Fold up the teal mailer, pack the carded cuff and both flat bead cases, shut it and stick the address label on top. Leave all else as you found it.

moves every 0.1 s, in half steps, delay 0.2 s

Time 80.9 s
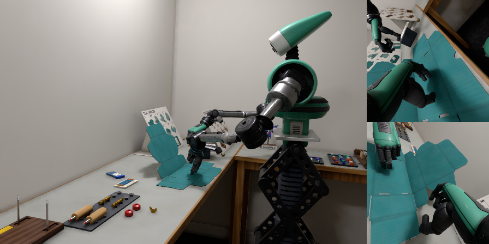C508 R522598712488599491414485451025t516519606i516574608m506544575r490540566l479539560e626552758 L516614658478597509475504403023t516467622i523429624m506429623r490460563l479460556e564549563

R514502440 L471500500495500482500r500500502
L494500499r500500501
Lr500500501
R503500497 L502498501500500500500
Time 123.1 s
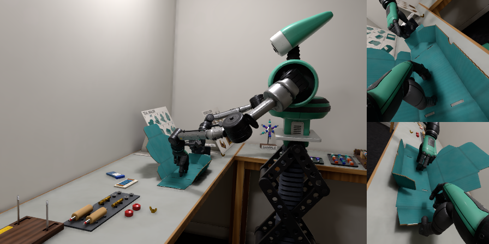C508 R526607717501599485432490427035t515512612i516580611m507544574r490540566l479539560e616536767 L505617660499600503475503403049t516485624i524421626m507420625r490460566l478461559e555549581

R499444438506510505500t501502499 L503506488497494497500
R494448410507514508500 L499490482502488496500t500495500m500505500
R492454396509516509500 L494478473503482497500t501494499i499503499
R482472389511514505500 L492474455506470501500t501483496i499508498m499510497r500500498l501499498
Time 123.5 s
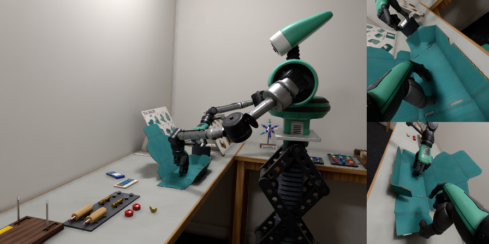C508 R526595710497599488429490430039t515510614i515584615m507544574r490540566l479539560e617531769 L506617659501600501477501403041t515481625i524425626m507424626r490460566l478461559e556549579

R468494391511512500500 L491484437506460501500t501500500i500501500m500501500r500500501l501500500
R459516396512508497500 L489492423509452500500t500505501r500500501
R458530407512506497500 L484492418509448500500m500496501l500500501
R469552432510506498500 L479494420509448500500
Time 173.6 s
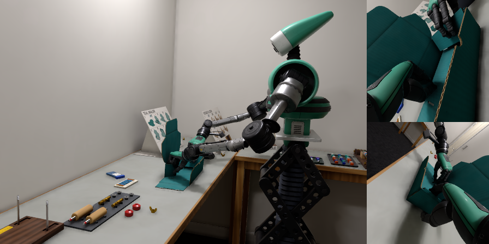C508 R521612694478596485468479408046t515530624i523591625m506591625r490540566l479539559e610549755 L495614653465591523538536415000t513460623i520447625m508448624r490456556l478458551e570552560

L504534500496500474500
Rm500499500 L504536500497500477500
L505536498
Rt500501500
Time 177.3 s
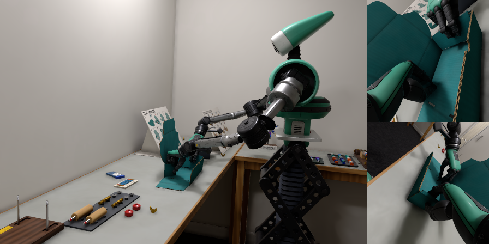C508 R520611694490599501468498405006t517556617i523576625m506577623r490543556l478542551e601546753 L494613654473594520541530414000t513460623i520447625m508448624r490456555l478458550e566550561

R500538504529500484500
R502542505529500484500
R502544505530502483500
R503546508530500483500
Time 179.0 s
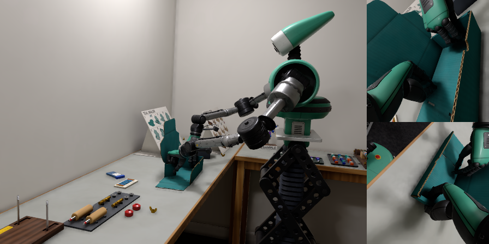C508 R520612692503592538470538412007t515550621i523572624m506573622r490543554l478542551e588543744 L494613654473594520541530414000t513460623i520447625m508448624r490456556l478458550e566550561

R500528509t500499499i500502500m500503500r500500501 L507530499t500501500i499498500m500498500
R501522507t500500499i500503500m500503500 L505528498t500501500i499498500m500498500
R500518504t500499499i500503500m500503500 L505526498t500502500i499497500m500497500
R499516502t500488501i500504501m500505501r500498506l500499503 L504524500t501509500i500489500m500491500r500500503l500502503
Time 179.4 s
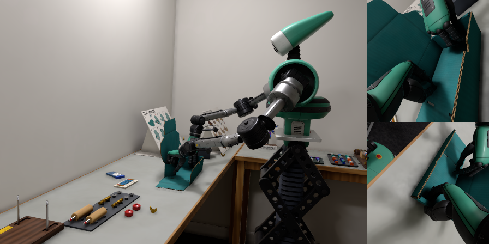C508 R520614692504591540471540413013t515546622i523573624m507575622r491543552l478542551e587543743 L495613654475595520541530414002t512463623i520445626m508446624r490456555l478458550e566550560

R498512499t501477502m500504502r499498510 L504522500500500491500t502514501i502488500m500487500r500503507l500501503
R497510501t501478502i500500501m500502502r499498510l501498506 L505520498t502516501i502486500m500486501r500505508l501502506
R498508505499502497500t500488501i500498500m500499501r499499513 L507518499498500490500t501510501i502488500m500488501r500502508l501501503
R499494508494504499500i500497500m500497501l500500503 L514516502494498489500i502492500m499493501r500501507
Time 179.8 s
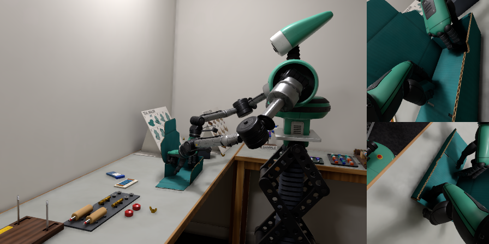C508 R520614691506591541471541413034t515530623i523578625m507580624r490541557l478541554e587543741 L495613654476595521542529414024t514474624i521434626m508434624r490458559l478459553e566550560

R498476510486506502500i500496500m500496501r500500510l500500502 L519514506489494484500m499496500r500500508l500500502
R497452512473508506500i500496500m500496500r500501510 L530510511480488476500i501499500r500501507
R497432512466512507500t500494500i500503500m500503500r500501503 L539508515473482468500r500500506
R501436522469524501500m500503500r500500499l501500501 L541506521467476466500l500500502
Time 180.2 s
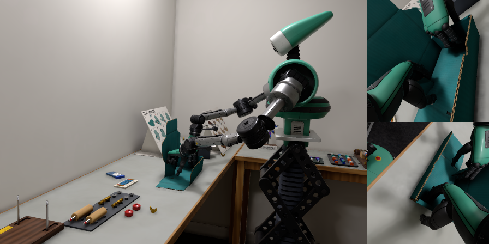C508 R520610691505594535468535412038t515522624i523574625m507576625r490540569l478540558e590543746 L497613653481597515546523414041t514481624i523425626m507425625r490460567l478460557e566550561

R502456534470538493500m500501500r500498496 L528504526465474465500r500500503
R503472547469554482500r500499496 L517502532465474465500r500501500l501501501
R504478561468564475500r500500498 L510506531465478467500r500500495
R505482568467570472500r500500499 L506514520472486474500
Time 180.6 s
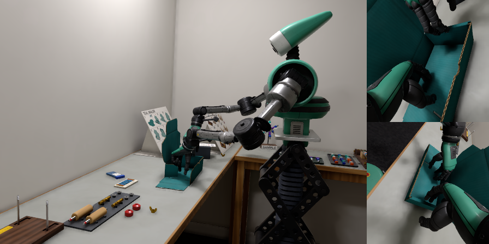C508 R520599696510599512450515414046t515517624i523577625m507578625r490539569l479540559e598541755 L505613657505600492561491422042t514481624i524425626m507424625r490460573l478460559e561553572

R505484568466570474500r500501499e547490536 L504520511480496482500r500499496
R495486561467572476500 L501518503r500500498e486494527
R482490555468572479500
R467494549468574483500r500500499 Li501496501
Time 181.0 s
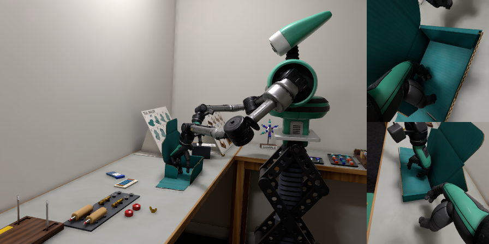C508 R521595708526594478417510445046t515516624i523577625m507577625r490540567l479540559e607540761 L506615660522595476564468430040t514481624i523427625m507425625r490460567l479461559e556551584

R460500546469576486500 Lm500499501
R459500543469576486500 Li501495501
R460500541469576486500 Li502494501
R461500539471574487500 L507514494497500497500i502493501
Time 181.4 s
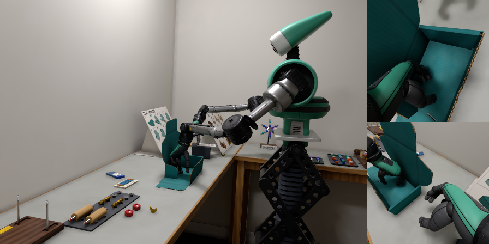C508 R514593717516582445401514492046t515516624i523577625m507577625r490540566l479540559e613540763 L506615661522595476564468430039t514481624i523428625m507425625r490460566l479461559e556551584

R462500536471572487500 Lm499498501
R469500530476560489500 Li502493501
R478500521482544492500 Li502492501
R486500511491524496500
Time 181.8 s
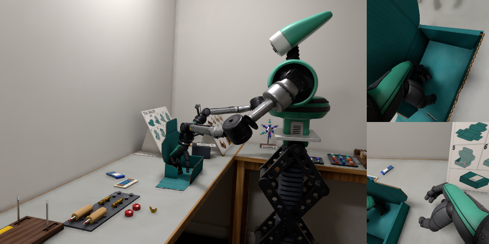C508 R506592724490568427411526537046t515516624i523577625m507577625r490540566l479540559e616541764 L506615660522594476564467431040t514481624i523427625m506425625r490460566l479461559e556551584

Li502492502m500498501
Li502491502
hold
Li503490501
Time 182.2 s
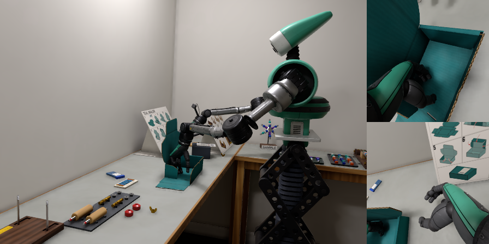C508 R503592726481564425418531548046t515516624i523577625m507577625r490540566l479540559e616542764 L506615660522594476564467431040t514481624i523427625m506425625r490460566l479461559e556551584

hold
R500500500 Li503489501
hold
R502500501 Lm501498500
R500500500 Li503488501
hold
Li502487501
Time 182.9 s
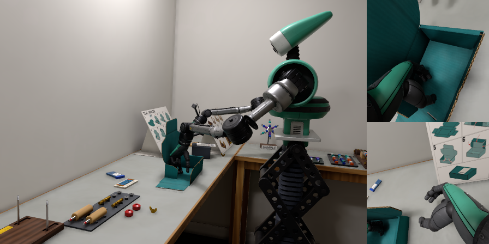C508 R504592726481564426418531548046t515516624i523577625m507577625r490540566l479540559e616541764 L506615660522595476564467431041t514481624i524427625m506424625r490460566l479461559e556551584

L506522496
L506528496
L506532496i502486501m500499501
L507534494
Li503483501m500497501
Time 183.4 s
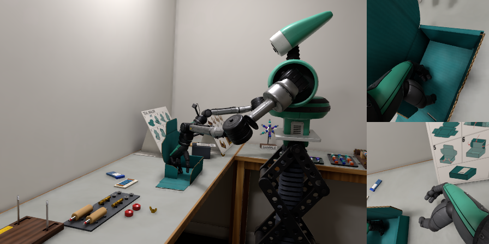C508 R504592726481564426418531548046t515516624i523577625m507577625r490540566l479540559e616541764 L506615661521595476564468430039t514481624i523429625m507426625r490460566l479461559e556551584

Li503482501
Li503480501m500495501
Li503479502m500495502l500499501
Li503478502m500494502
R488502501499504502500 L509532491i504477502
R471500500502514505500 L508534493i504477501m500494502
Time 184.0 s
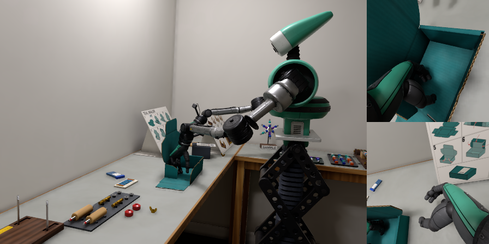C508 R504592726481564426418531548046t515516624i523577625m507577625r490540566l479540559e616541764 L506615661521595477564469430038t514481624i523429624m506427624r490460566l479461560e556551584

R452500498502526510500 L508536493i504476501m500493502l500501500
R434498495502534514500 Li504475501
R435498484502534514500 Li504474501m500493503
R449498471502530510500e475532463 Li504473501m500492503
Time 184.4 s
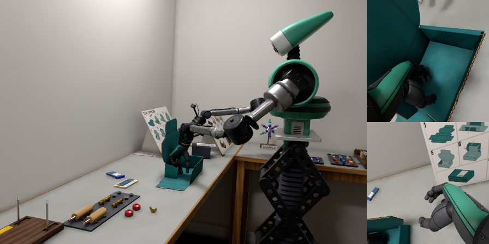C508 R495591725466563430424525560046t515516624i523577625m507577625r490540566l479540559e613545761 L506615661521595477565469430038t514481624i523429624m506426624r490460566l479461560e556551584

R473502462502522505500 Li505472501
R493502457501514503500 Li505472500m500491503
R512502459500508500500 L508534493i505471500
R528500467500504500500
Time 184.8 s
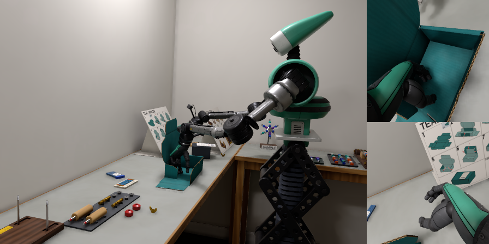C508 R489590718452562438434521572046t515516624i523577625m507577625r490540566l479540559e610551754 L506615661521595477565469430039t514481624i523429625m506426625r490460566l479461560e556551584

R538502473 Li505471500m500491503
R543502473501500503500 Li505470499
R538504469502498505500t501497501 Li505469499m500490503
R532504462500496504500 Ll501499499
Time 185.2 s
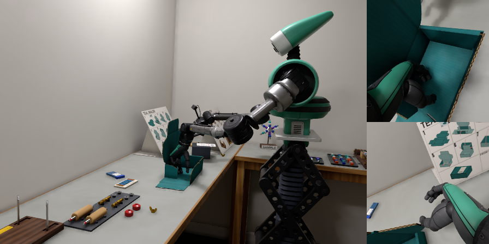C508 R497590713450561439435520573043t514519624i523577625m507577625r490540566l479540559e617553754 L506615661521595477565469430039t514481624i523428625m506426625r490460566l479461560e556551584

R523504458501488503500t502496501 Li506468499
R511504455500480500500t502496501 Li506468498
R495504452500470500500e476480514 L507534494m500490502
R482504452498462499500t502495500e460472515 Li506467498
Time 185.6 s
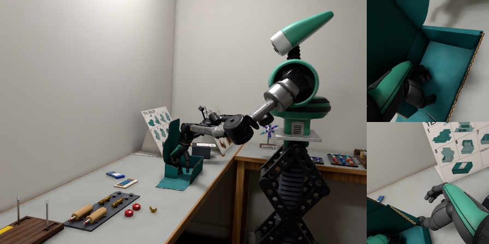C508 R503590705453561436429517568044t514518625i523577625m507577625r490540566l479540559e620555754 L506615660521595477565469430040t514481624i523428625m506425625r490460566l479460559e556551583

R474502455499460497500e450470508
R469502456499464497500t502495500e447472501
R470502458500470500500 L508534493l500501500
R473502462500478500500t503497500 Li505473498
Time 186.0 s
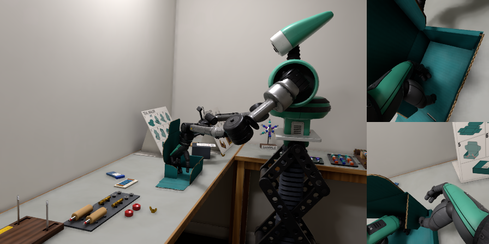C508 R501590694472560426414518547047t514515624i523577625m507577625r490540566l479540559e611549756 L506615661520595478565470430044t514481624i524422625m506422626r490460566l479460559e556551583

R482502472500486500500 Li504476498m500496501
R489502484t502500500
Rt501502500 L509536491i503480499m500498501
Li503482499m500499500
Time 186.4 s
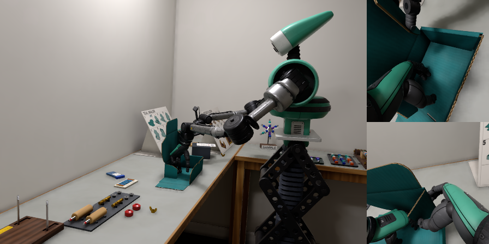C508 R498590688480560423409517537050t516512624i523577625m507577625r490540566l479540559e605547754 L506614661520596478565470430047t514481624i525418625m506420626r490460566l479461559e556551583

Rt501503500 Li502484499m501501500
Rt501503500 L507536490i502485500m501502500
Li502487500m500503500
Rt500503500 Li502488500m500503499
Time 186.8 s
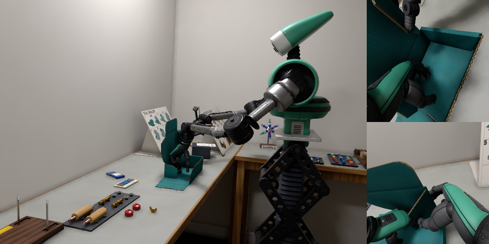C508 R498590688480560423409517537048t516514624i523577625m507577625r490540566l479540559e605547754 L506614661520596478565470430047t514481624i525418625m507421627r490460566l479461559e556551583

R493504501t499500500i500495500m500495500 Li502489500m500503499
R490504502 Li502490501m500502499
R488502501i500495500m500495500 Li501491501
R488502501i500495500m500495500 Li501492501
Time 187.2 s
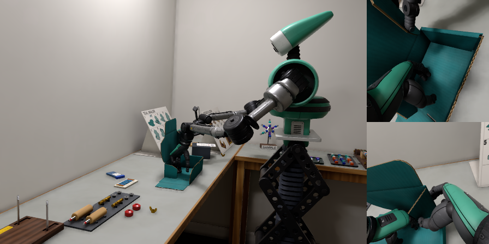C508 R498590688480560423409517537044t515514624i523574625m507573625r490540566l479540559e605547754 L506614661520596479565470430045t514481624i525419626m507424626r490460566l479461559e556551583

Ri500495500m500495500 Li501493501
R491504500i500495500m500495500 Li501494501
R489504500i500495500m500495500 Li501495501
R488502501i500495500m500501500 Li501495500
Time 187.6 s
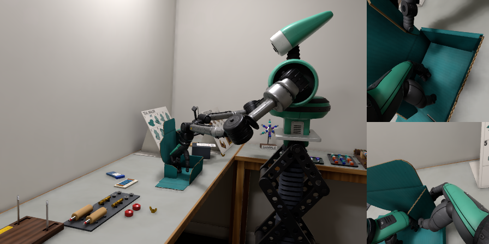C508 R496590689480560423409517537040t515513624i523568625m507568625r490540566l479540559e604547754 L506614662520596479565471430044t514481624i524420626m506424625r490460566l479461559e556551583

R489502500i500495500m500502500 Li501496500
R491502500i500495500 Li501497500
R491502500i500495500 Li501498501
Rt500509499i500498499m500497499 L511536485i500499501
